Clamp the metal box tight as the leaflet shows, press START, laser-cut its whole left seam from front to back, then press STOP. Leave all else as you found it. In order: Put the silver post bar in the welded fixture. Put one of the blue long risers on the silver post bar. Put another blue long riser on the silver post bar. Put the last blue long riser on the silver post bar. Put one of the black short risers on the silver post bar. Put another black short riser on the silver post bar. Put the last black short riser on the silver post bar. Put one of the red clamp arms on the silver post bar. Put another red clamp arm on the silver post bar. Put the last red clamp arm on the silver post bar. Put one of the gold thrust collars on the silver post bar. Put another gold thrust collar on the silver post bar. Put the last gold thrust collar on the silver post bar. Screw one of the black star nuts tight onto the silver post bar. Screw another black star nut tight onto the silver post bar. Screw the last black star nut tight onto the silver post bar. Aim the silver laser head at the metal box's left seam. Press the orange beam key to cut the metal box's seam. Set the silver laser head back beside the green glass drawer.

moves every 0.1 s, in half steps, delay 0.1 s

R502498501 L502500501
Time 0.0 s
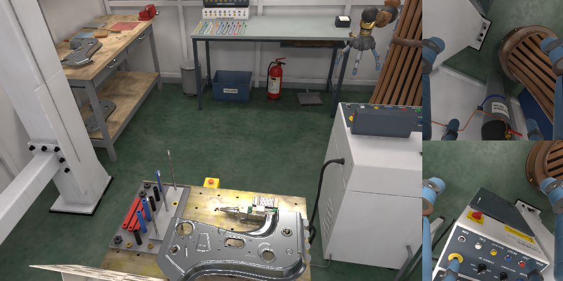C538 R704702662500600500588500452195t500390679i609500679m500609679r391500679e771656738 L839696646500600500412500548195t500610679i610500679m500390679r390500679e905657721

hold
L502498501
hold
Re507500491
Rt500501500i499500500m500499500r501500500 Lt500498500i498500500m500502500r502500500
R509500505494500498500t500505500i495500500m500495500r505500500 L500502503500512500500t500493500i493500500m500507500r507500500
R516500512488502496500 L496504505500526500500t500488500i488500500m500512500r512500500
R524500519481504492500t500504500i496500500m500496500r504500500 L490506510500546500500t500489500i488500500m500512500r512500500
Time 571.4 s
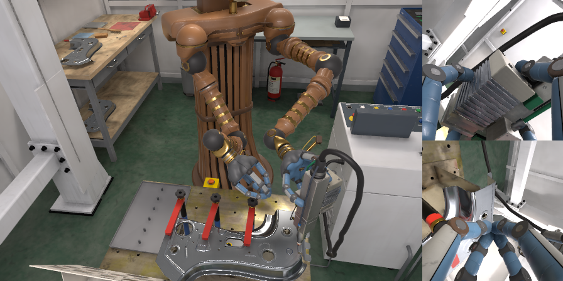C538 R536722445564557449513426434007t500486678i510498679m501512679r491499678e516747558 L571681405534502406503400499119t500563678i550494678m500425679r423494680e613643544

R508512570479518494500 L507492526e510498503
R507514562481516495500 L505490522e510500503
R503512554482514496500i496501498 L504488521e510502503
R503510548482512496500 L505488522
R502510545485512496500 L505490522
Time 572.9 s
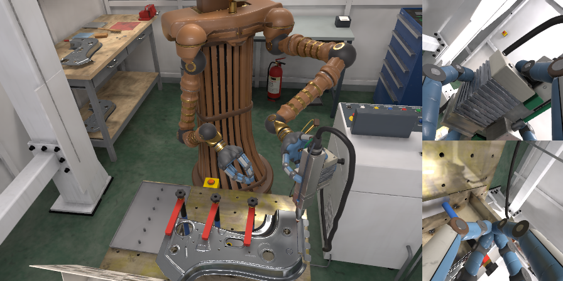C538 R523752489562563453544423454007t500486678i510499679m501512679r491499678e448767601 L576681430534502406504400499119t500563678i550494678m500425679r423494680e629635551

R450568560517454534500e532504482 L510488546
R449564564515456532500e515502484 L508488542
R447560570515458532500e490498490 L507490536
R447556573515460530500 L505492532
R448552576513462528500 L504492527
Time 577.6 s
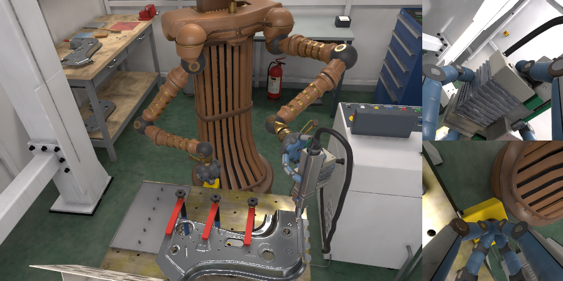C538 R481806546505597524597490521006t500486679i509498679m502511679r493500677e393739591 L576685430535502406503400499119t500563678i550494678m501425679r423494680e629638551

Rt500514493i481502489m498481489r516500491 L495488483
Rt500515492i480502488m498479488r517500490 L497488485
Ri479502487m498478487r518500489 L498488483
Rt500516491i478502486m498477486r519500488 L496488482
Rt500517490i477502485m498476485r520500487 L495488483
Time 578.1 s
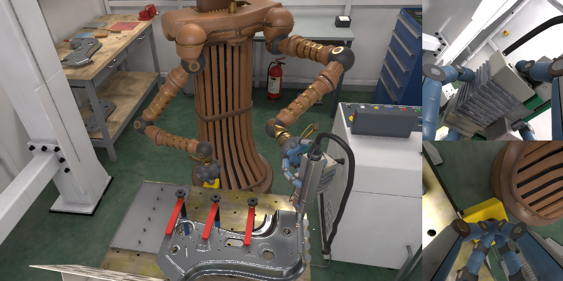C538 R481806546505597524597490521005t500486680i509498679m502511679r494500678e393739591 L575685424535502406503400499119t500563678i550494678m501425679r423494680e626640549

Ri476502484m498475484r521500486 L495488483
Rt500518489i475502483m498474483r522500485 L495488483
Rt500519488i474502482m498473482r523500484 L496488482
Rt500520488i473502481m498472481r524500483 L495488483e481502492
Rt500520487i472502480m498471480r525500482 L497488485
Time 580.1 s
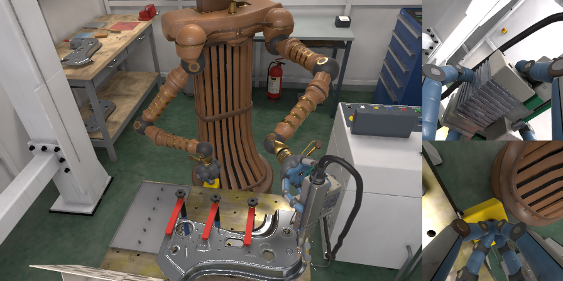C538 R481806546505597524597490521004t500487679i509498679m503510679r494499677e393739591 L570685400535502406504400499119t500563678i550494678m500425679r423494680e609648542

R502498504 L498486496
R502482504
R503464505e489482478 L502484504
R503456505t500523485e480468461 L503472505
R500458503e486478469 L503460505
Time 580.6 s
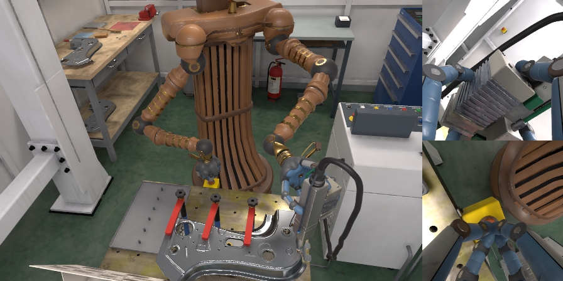C538 R481800546505597524597490521003t500487679i509498679m502510679r494500677e391735587 L570684399535502406503400499119t500563678i550494678m500425679r423494680e609647542

R500474503e497494485 L501468506
hold
hold
hold
hold
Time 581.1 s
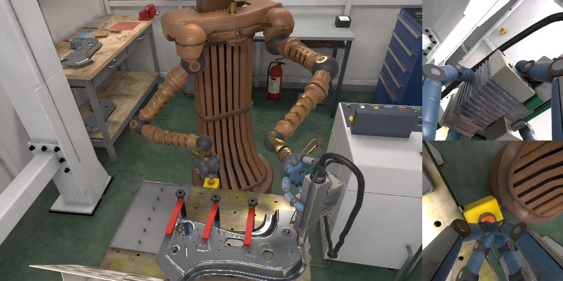C538 R481797546505597524597490521003t500487679i509498679m502510679r494500677e390734586 L570681399535502406503400499119t500563678i550494678m500425679r423494680e609646542

Rt500518489i473501481m498473482r523499484 L501486506
Rt500512492i482500488m499482488r514499490
Rt500505496i491500494m499491494r505498496
Rt500502498i495500497m499496497r501498499
Ri495500497m500496497
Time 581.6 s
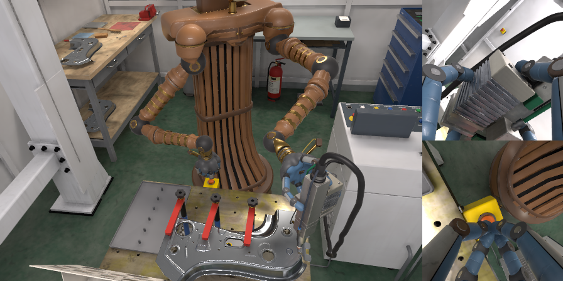C538 R481797546505597524597490521007t500485679i510498679m502512679r493499677e390734586 L569681399535502406503400499119t500563678i550494678m500425679r423494680e609645542

L503488512
R500500503 L506488525
R502502504 L510486541
R502504504i495500497 L512486556e531480512
R500504503 L515488565
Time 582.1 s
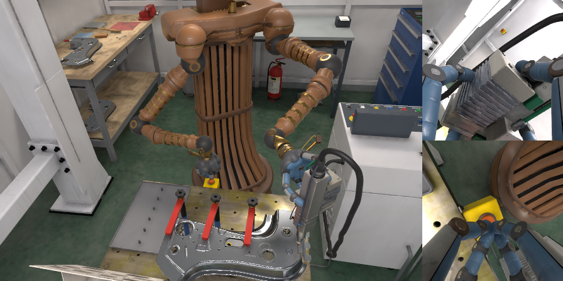C538 R481798546505597524597490521008t500485679i510498679m502512679r492499678e390734586 L571681407534502406504400499119t500563678i550494678m500425679r423494680e615642544

R500506503 L514490570
R500506503 L514490570
R500506503 L515490568
R499508502 L515488568
R499508502 L514488570e532486518
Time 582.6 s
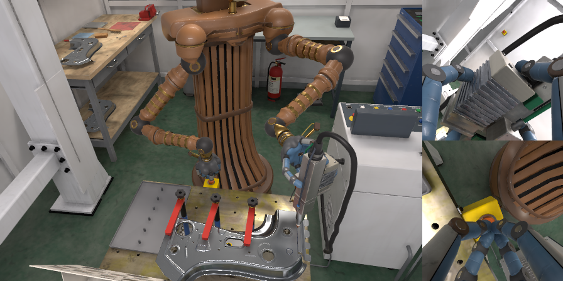C538 R481800546505597524597490521008t500485679i510498679m502512679r492499678e390735586 L575681425534502406503400499119t500563678i550494678m501425679r423494680e627637550

R500508503 L514490570e528484517
R500506503 L513492567e526488515
R500506503t500504498r502499499 L512492556
R500504503 L509494543
R500504503 L506498531
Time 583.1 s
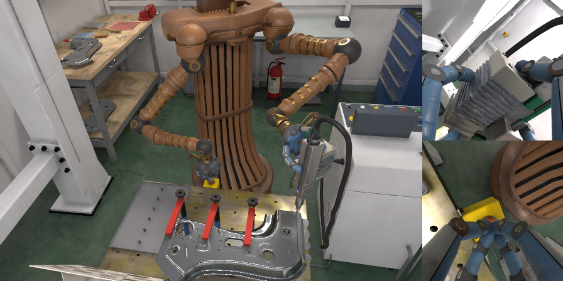C538 R481802546505597524597490521008t500485679i510498679m502512679r492499678e390735586 L578682441534502406503400499119t500563678i550494678m501425679r423494680e635633555

R500504503 L502500520
R502504501 L500502513
R502502501 L501500511
R500500503 L503498510
L503496510
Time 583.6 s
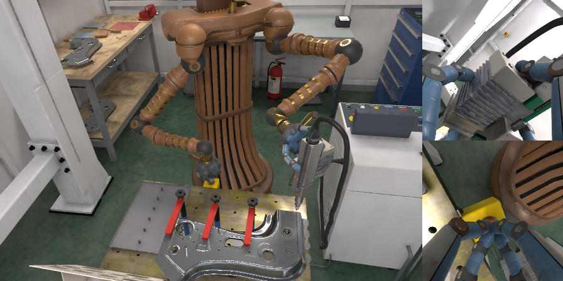C538 R481804546505597524597490521008t500485679i510498679m502512679r492499678e390735587 L579684444535502406503400499119t500563678i550494678m501425679r423494680e636634555

hold
hold
R500500503
L500490503
Ri495501497
R500506503r502500498 L500490503
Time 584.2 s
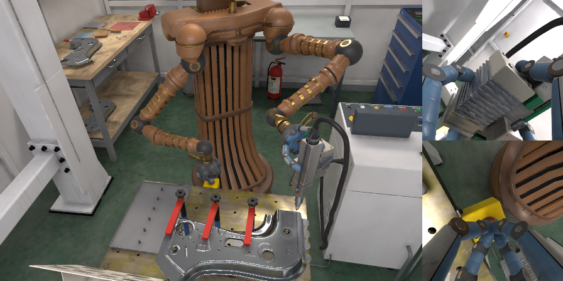C538 R481804546505597524597490521008t500485679i510498679m502512679r492499678e390735587 L579685444535502406503400499119t500563678i550494678m501425679r423494680e636635555

R500518503 L499488502
R500518503 L498488499
Rt500507496i490501495m499490495r506500497 L498488496
Rt500508495i488501493m499488494r508500496 L499490494
Rt500509495i487501493m499487494r509500496 L498490493
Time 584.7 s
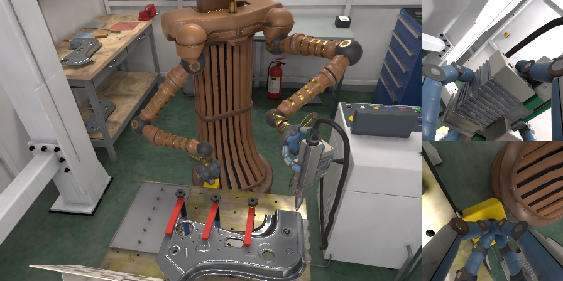C538 R481806546505597524597490521007t500485679i510498679m503512679r493499677e391735587 L579685442535502406503400499119t500563678i550494678m501425679r423494680e635635554

R500504503t500511495i486502492m498486493r510500495 L498490493
R500500503t500512494i485502491m498485492r511500494 L499488492
R500486503t500513494i483502491m498484491r513501493 L499488492
R500468503t500513493i482502490m498482490r514501492 L498488493
R502460504t500514493i481502489m498481489r515501491 L498488496
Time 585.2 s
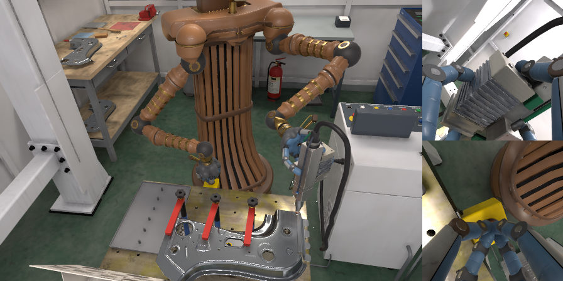C538 R481804546505597524597490521005t500486679i509498679m502511679r493500677e390735587 L578685439535502406503400499119t500563678i550494678m501425679r423494680e633636553

R502462504t500515492i480502487m498479488r517500490 L500488500
R500472503i479502487m498478487r518500489 L500478503
R499482502t500516491i477502486m498477486r519500488 L500464503
Rt500516490i476502485m498476485r520500487 L500462503
Rt500517490i475502484m498475484r521500486 Le499492502
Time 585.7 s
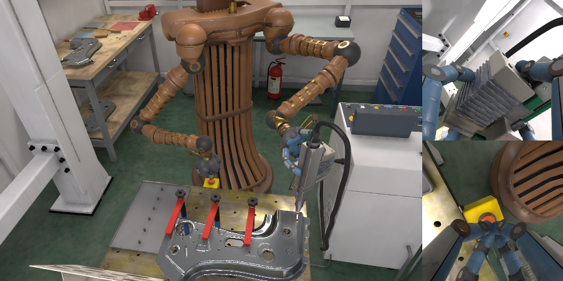C538 R481797546505597524597490521005t500487679i509498680m502511680r494500678e390735586 L578682438535502406503400499119t500563678i550494678m501425679r423494680e633634554

Ri475502483
Rt500510493i484501490m499484490r512499492 L502490504
Rt500504497i494500496m499494496r503499498
Rt500503498i495500497m499495497r502499499
hold
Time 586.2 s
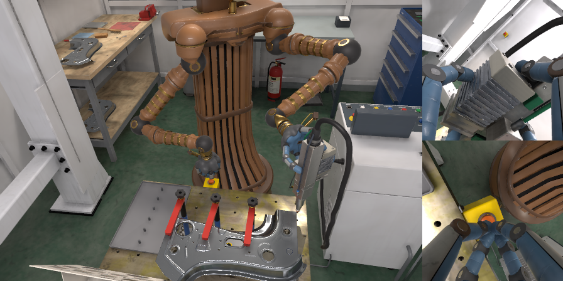C538 R481797546505597524597490521007t500486679i509498680m502512680r493500678e390735586 L578681438535502406503400499119t500563678i550494678m501425679r423493680e633633554

Rr502499498
hold
hold
R499476504 L501484511
R496454505t500498498i502501498m500501498r496499500e495492491 L504480518
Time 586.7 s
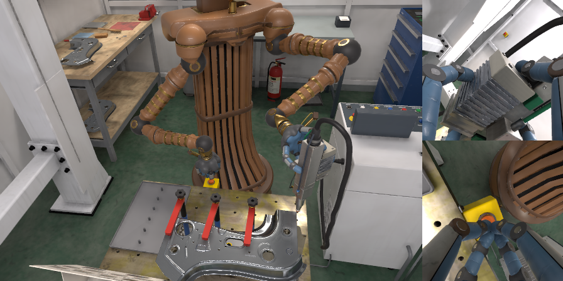C538 R481795546505597524597490521008t500485680i510498680m502512680r492499678e390735586 L578681438535502406503400499119t500563678i550494678m501425679r423493680e633633554

R486450512t500482501i519501500m500518500r479499502e487484497 L505474529
R475456521t500471500i530501500m500529500r469499502e478482511 L505472539
R463468527t500473501i528500501m499526500r469500501 L503470554
R456478529t500484498i523500500m499521500r477500500 L503470567
R454484532t500494499 L499480576499498504500e516484515
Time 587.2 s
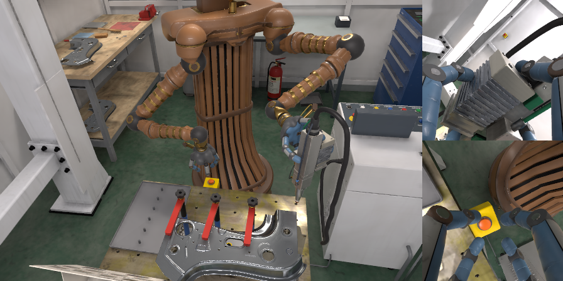C538 R473785551505597523597490521064t500456680i538499679m501539679r461499679e383728592 L579676450534502406503400499119t500563678i550494678m501425679r423494680e638628558

R454486535t500499499i507501500r494501500 L493494576501496508500e511492509
R453488534 L487512574507494513500e503510500
R454488532 L482532568512490517500e496528489
R462490529t500501500i500501500m499500500r500501500 L477550555517486524500e486548479
R470492522 L474564543522482527500e483562474
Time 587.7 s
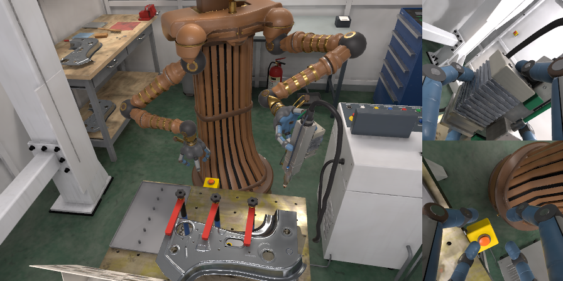C538 R461782559505597523597490521071t500455679i545500679m501545679r455500679e375718607 L575684468540517410516402489119t500563678i550494678m501425679r423493680e639631558

R484496513 L474574533525480530500e481574472
L473578527527480534500e483578476
R500498503 L472580526528480535500e481576479
L473580524527480534500e478578483
L472578526527480534500e484578488
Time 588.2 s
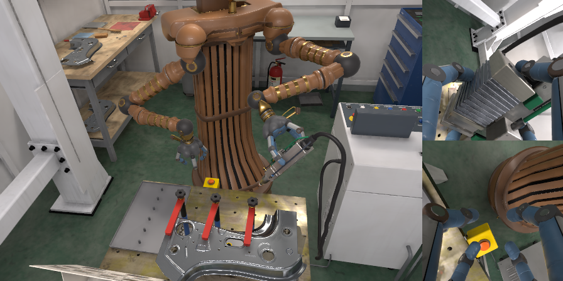C538 R459782561505597524597490521070t500455679i545500679m500545679r455500679e373717609 L568709475546553428547417470119t500563678i550495678m501425679r423494680e635652552

L472578526527480534500e488576493
L473576524524480534500e485576496
L474578523524482534500e489576501
L474576523525482535500e491574505
L474576523527482534500e491574508
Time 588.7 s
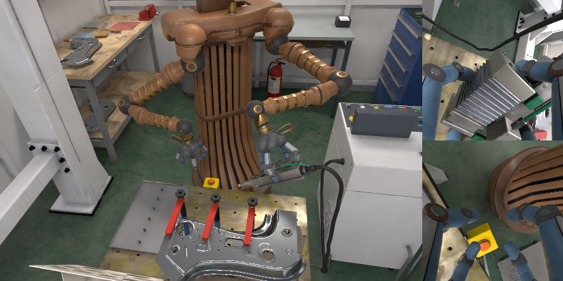C538 R458782561505597524597490521070t500455679i545500679m500545679r455500679e373716609 L561735481536582456576447463119t500564678i550496678m501426679r423495680e632673552

L474576523527482534500e491574511
L477574523524480534500e493572515
L478574521524480534500e494570518
L479574519522482533500e491566518
L482572519520484529500e491562518
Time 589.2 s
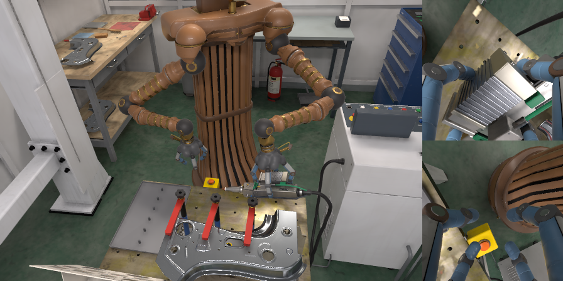C538 R459782561505597524597490521070t500455679i545500679m500545679r455500679e373716609 L554761487514598487594482469119t500566679i550498678m500428679r423497680e630694556

L485568516517486524500e489554517
L487562513511490519500e489548517
L491558511504494514500e489542514
L495556509501496508500e488536511
L498552506e488530508
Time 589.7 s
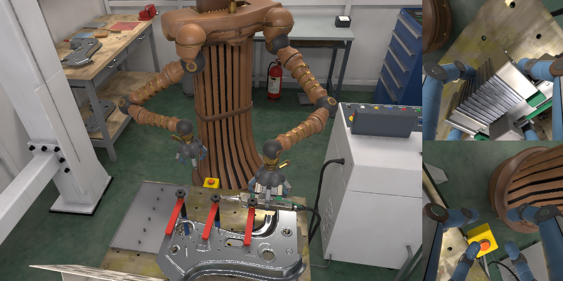C538 R458782561505597524597490521070t500455679i545500679m500545679r455500679e373716609 L550784490500600501597500477119t500568679i550499678m500430679r423499680e626708561

L499546504e488524506
L500540503e489518504
L500532503e490516503
L500522503e492512501
L500514503e494510501
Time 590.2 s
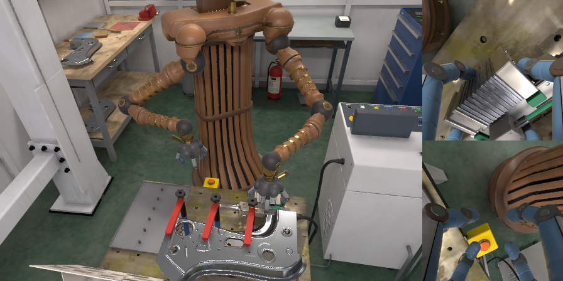C538 R458782561505597524597490521070t500455679i545500679m500545679r455500679e373716609 L550798490500600501597500477119t500568679i549499678m500430679r422499680e623713563

L502508504e496508499
L502502504e497504498
L502496501e497502498
L502492501e497502498
L500492503e498500496
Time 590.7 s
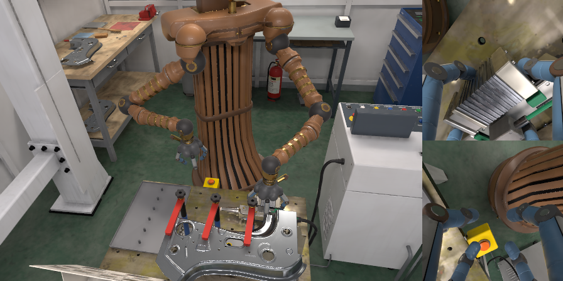C538 R458782561505597524597490521070t500455679i545500679m500545679r455500679e373716609 L550803490500600500597500477119t500568679i549499678m499430679r423499680e622715564

Le495500496
hold
hold
L502502501503500500500t500487498i481501494m500522497r518500499
L502502501503502500500t500498500i497500499m500504500r503500500
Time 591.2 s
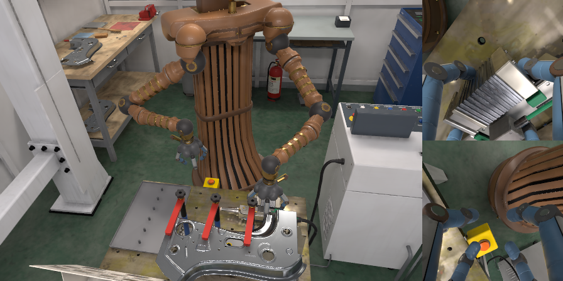C538 R459782561505597524597490521070t500455679i545500679m500545679r455500679e373716609 L550803490500600500597500477119t500568679i550499679m500430679r423499680e622715564

Lt500501500i501500500m499499500r499500501
R502498501 L500500503502500501500t500501500m499499500r498500501
Lt500502500i501500500m500498500r497500501
Lt500502500i501500499m500498500r497500500
Lt500507500i510500500m500493500r491500500
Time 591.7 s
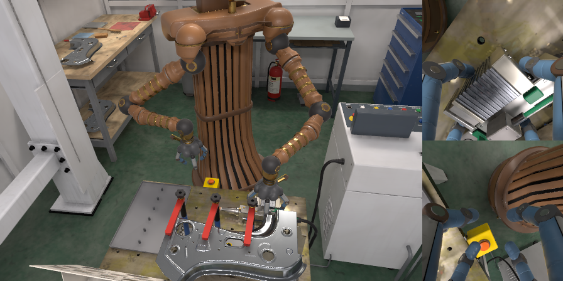C538 R459782561505597524597490521070t500455679i545500679m500545679r455500679e374717609 L550803490499600499597500477125t500571679i553499679m500427679r420500680e623715564

Lt500512500i524500500m500488500r483500499
L500500503501500498500t500515500i532500500m500484500r476501498
Li527500500m500489499r486500498
Lm500495499r496500499
L503494502i506501500r505500500
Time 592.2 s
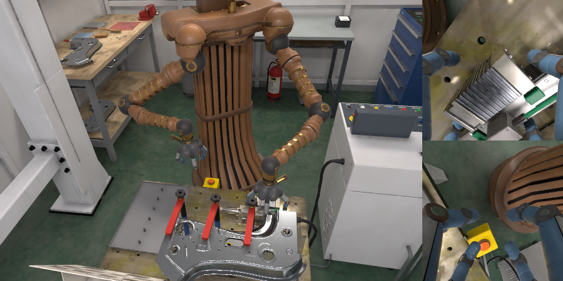C538 R459782561505597524597490521070t500455679i545500679m500545679r455500679e374717609 L550803490500600500597500477156t500587679i586499679m500412679r399500679e622715564

L503476502r506500500
L502456501r505500500
L502446501r505500500
L500446503r504500500
L500446503r505500500e508472486
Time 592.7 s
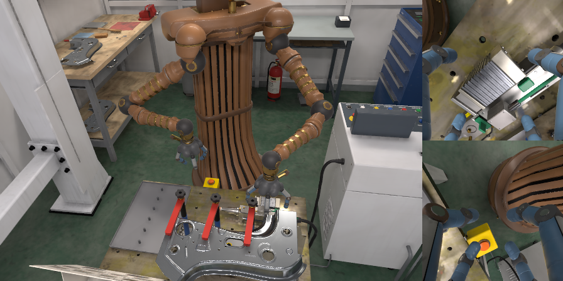C538 R459782561505597524597490521070t500455679i545500679m500545679r455500679e374717609 L550793490500600500597500477156t500588679i588500679m500412679r407500679e625712563

L499438502r505500500
L500418500r504500500
L500400500
L500396503
L502402501e509454482
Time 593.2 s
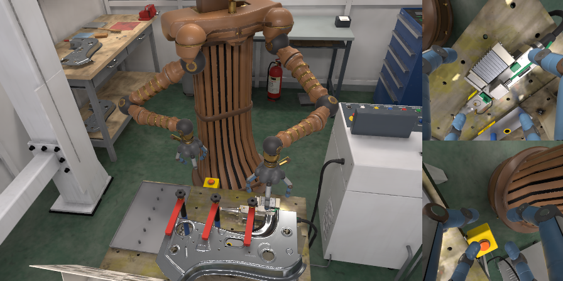C538 R459782561505597524597490521070t500455679i545500679m500545679r455500679e374717609 L550770490500600499597500477156t500588679i588500679m500412679r412500679e628702559

L502424501e505460484
L502450501e500474490
L502476501
hold
hold
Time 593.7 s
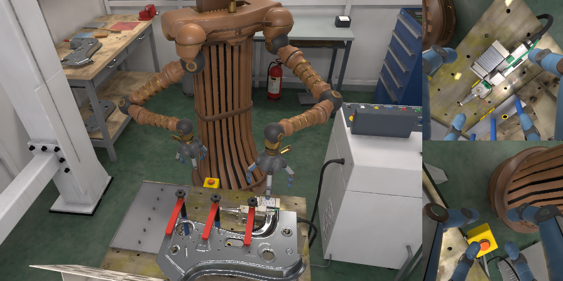C538 R459782561505597524597490521070t500455679i545500679m500545679r455500679e374716609 L550758490500600500597500477156t500588679i588500679m500412679r412500679e630696557

hold
L500498503
hold
L500500503
L500502500
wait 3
Lt500494502i497499501m500503502r503500502
Lt500467508i487498506m500516507r516499507
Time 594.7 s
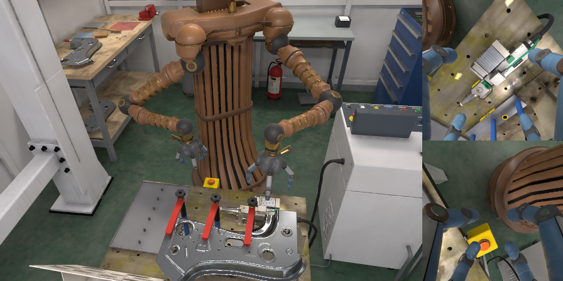C538 R459782561505597524597490521070t500455679i545500679m500545679r455500679e374716609 L550759490500600500597500477156t500588679i588500679m500412679r412500679e629696557

Lt500436506i465496511m500530511r530498511
Lt500413492i452496509m499544510r544497510
Lt500415474i457496505m499545505r545497505
Lt500442473i476498501m500529500r529498500
Lt500470480m500510500r510499500
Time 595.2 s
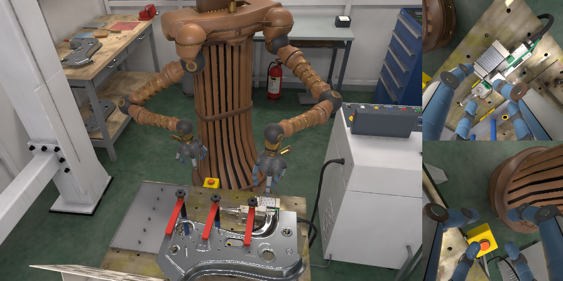C538 R459782561505597524597490521070t500455679i545500679m500545679r455500679e374716609 L550759490500600500597500477013t500488672i543495691m499456691r455497691e629696557

Lt500491492i497500499m500501499r501500499
Lt500502501i489502490m500505492r505501492
Lt500516512i488504471m501515470r510503471
Lt500521515i496505451m501508449r506503450
Li508503452m501496450r497503455
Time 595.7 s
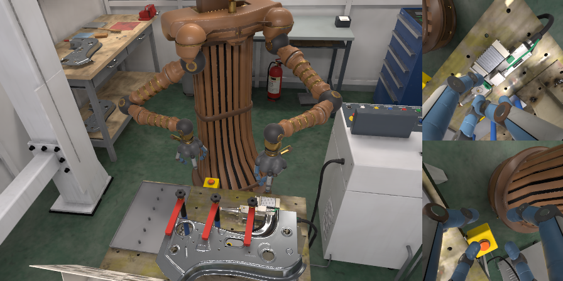C538 R459782561505597524597490521070t500455679i545500679m500545679r455500679e374716609 L550759490500600500597500477000t500477663i523498673m499469677r474498674e629696557

Lt500515511i511501473m500500465r491501473
Lt500512507m500495488r494501491
Li504500496m500497496r495500496
Lr498500495
L508488506500496500500
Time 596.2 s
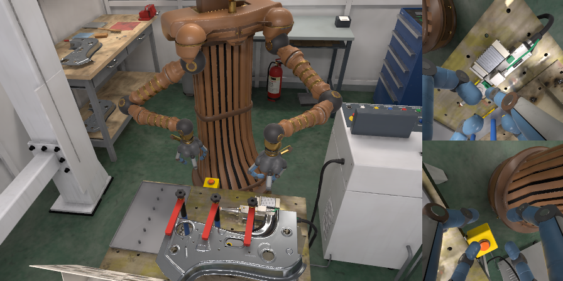C538 R459782561505597524597490521070t500455679i545500679m500545679r455500679e374716609 L550759490500600500597500477013t500499678i533500634m500466634r467500635e629696557

L520470513500490500500
L534444522500480500500
L549420531500472500500e550462514
L561404536500466500500e564434515
L566396539502464501500e563438520
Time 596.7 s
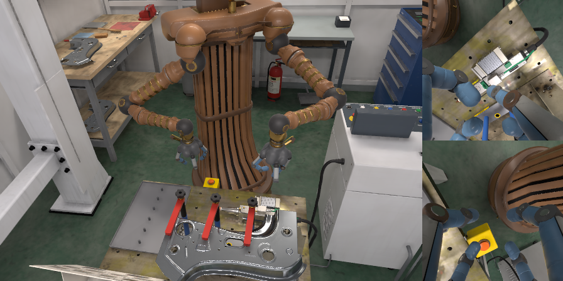C538 R459782561505597524597490521070t500455679i545500679m500545679r455500679e374716609 L558745495500600499600500494014t500500678i534500632m500466632r466500632e641688561

L567392541502462501500e557452525
L572392542503460500500
L576396542503460500500
L581402546503460500500
L588410547503462500500e566438549
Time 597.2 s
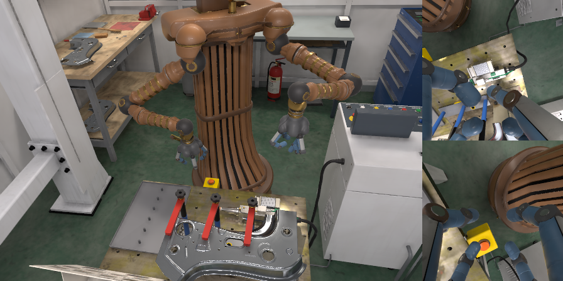C538 R459782561505597524597490521070t500455679i545500679m500545679r455500679e373717609 L578717506500600499595501531014t500500678i534500632m500466632r466500632e657678570

L595422547503464500500e580394566
Re501502496 L601432550503466500500e582378580
L605442550503470500500e577372599
L610452551502472501500e567380612
L617460552502470501500e556408616
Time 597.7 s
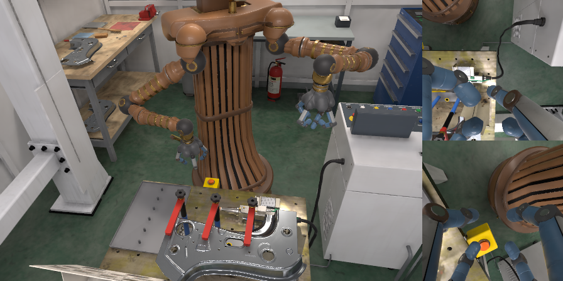C538 R459782561505597524597490521070t500455679i545500679m500545679r455500679e373717609 L604698519500600499580500559014t500500678i534500632m500466632r466500632e678647595

L620466554502470501500e549452613
L620468554502472501500e537452611
L621470553502472501500e529448612
L619470553501472498500e522466601
L619472553501472498500e518486593
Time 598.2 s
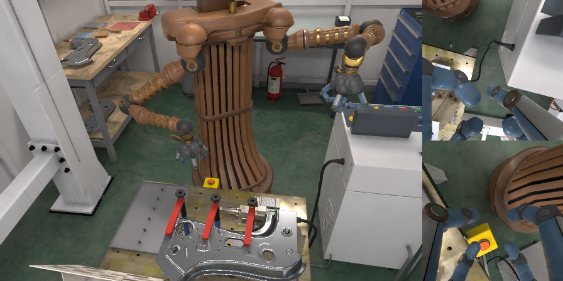C538 R459781561505597524597490521070t500455679i545500679m500545679r455500679e373716609 L637689533499600500561501579014t500500678i534500632m500466632r466500632e688634626

L619474553501472498500e513492590
L619476556501472498500e510498584
L617482562501472498500e505496583
L614488565500470497500e503498584
L611494570497466495500e499502586
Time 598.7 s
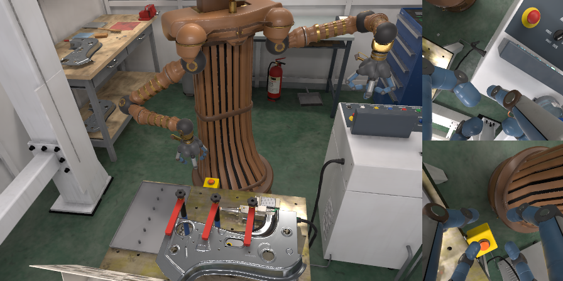C538 R459781561505597524597490521070t500455679i545500679m500545679r455500679e374716609 L670684548499600500537501593014t500500678i534500632m500466632r466500632e690633652

L608500573495464491500e495504590
L604506578491460485500e489502594
L602512581490456484500e485506596
L597520584488456483500e482514593
L592524583489458481500e479518591
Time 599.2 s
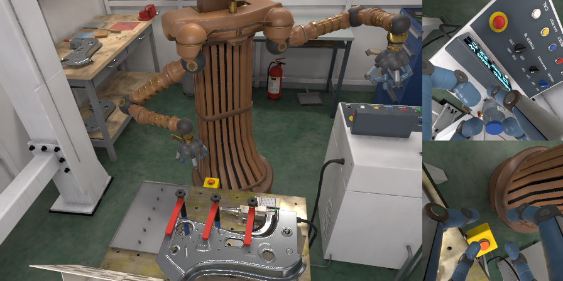C538 R459781561505597524597490521070t500455679i545500679m500545679r455500679e374717608 L700686569510599494501506600014t500500678i534500632m500466632r466500632e687636678

L589524581489460481500e482536578
L585526580490460484500
L586532581488458483500
L586540578489458481500e475534567
L579550568490464484500e480532548
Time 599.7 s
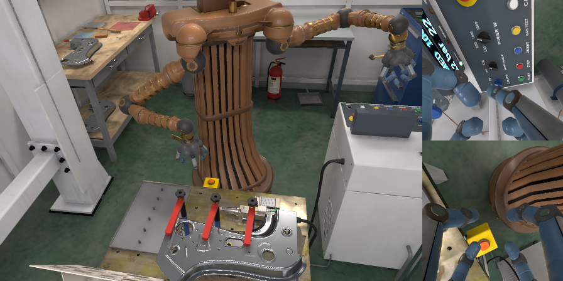C538 R459781561505597524597490521070t500455679i545500679m500545679r455500679e374717608 L726694591528595491464519591014t500500678i534500632m500466632r466500632e681646699

L570562553493472487500
L557572538496484492500
L546578526
L538580517e497542508
L528578510
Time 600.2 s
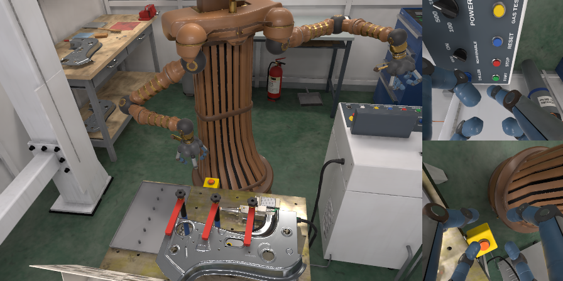C538 R459781561505597524597490521070t500455679i545500679m500545679r455500679e374717608 L744713603536593492450526582014t500500678i534500632m500466632r466500632e679658704

L519558505
L512538502
L503516500
L497504500
hold
